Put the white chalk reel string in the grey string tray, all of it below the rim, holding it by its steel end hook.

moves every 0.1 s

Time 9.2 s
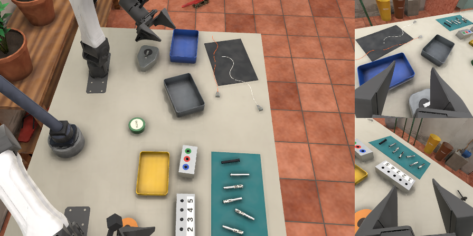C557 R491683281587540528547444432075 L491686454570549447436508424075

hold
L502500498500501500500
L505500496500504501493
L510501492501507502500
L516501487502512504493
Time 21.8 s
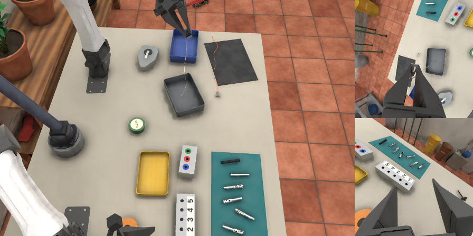C557 R491683281587540528547444432075 L509638398555582482416553486013

L502556500504499499500
L501559501504499500500
L502558502503500500500
L502559501503500500500
L502558500504500500500
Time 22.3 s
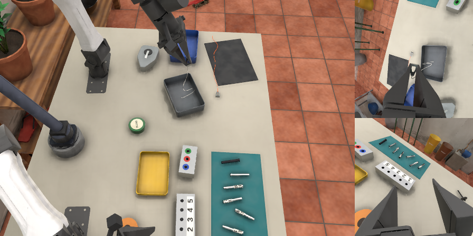C557 R491683281587540528547444432075 L510666398554583487416553488013

L502558501504499500500
L502558501504499500500
L502556501504499500500
L502553501504499500500
L502547500
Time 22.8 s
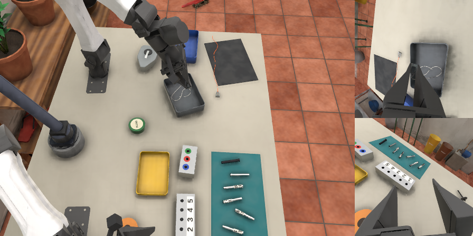C557 R491683281587540528547444432075 L511692399554584493416553490013

L501541500
L500534500501500500500
L500527500
L501520500
L501513500
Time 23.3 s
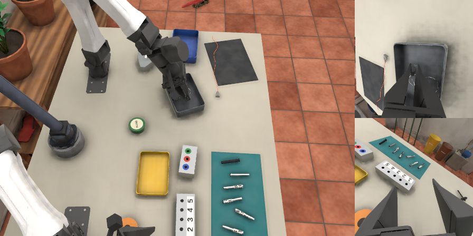C557 R491683281587540528547444432075 L511707399554584494416553491013

L500507500
hold
hold
L501501500
L501501500500500499511
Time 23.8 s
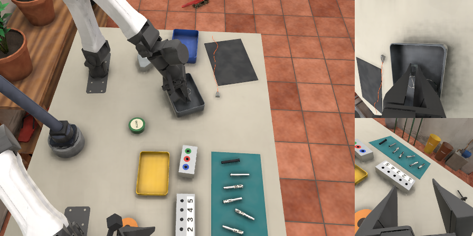C557 R491683281587540528547444432075 L511709399554584494416553491015

hold
hold
hold
L501499500
L500493500
L499485500
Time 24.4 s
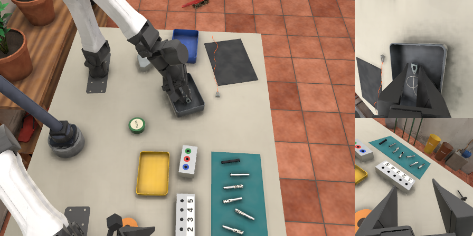C557 R491683281587540528547444432075 L511709399554584494416553491024

L497471501
L493460501500501500540
L486454502500501500540
L480454503501502500540
L478460503501502501520
